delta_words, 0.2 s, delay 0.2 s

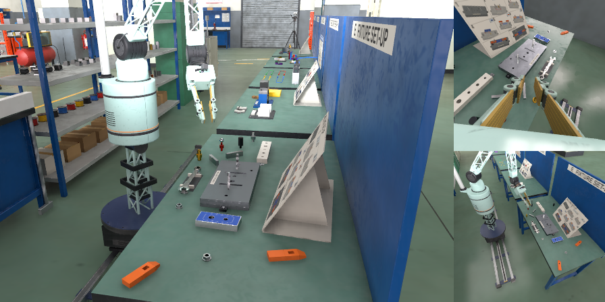R -82 396 1484, 18 69 -71, -97 0 -24, 30. Base. Camera 586, 0 35 94, 100 0 0

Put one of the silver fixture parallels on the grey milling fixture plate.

R right 10 down 73 near 6 tipaway 7 ccw 2 tipleft 2 B500500500
